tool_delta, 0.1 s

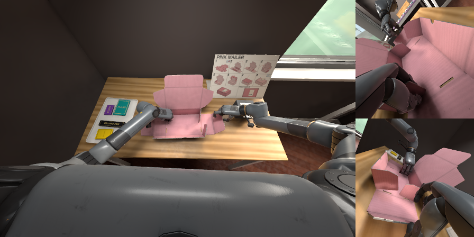R 271 675 377, -29 95 6, -89 -29 35, 30, tips 19 15 108, 27 80 112, 6 44 75, -13 40 67. L -71 722 389, 0 98 20, -99 2 -13, 0, tips 18 -40 123, 24 -53 124, 6 -52 123, -13 -50 120. Base. Head 3 61. Camera 1542, 0 88 48, 100 0 0

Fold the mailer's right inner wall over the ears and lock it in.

R489478507501501500499t500501502i500500500m500500501r500500500 L507505519498502501501t503471486i499517492m500505498r500503499 B500500500
